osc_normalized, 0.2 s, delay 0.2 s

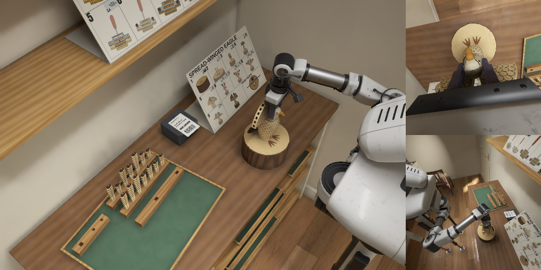R 590 -231 1110, 0 0 -100, -5 100 0, 38. Base. Camera 176 717 2209, 39 -49 -78, -79 -61 -1

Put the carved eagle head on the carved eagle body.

[0.005, 0.001, -0.017, 0.000, 0.000, 0.000, 0.99, 0.000, 0.000, 0.000]
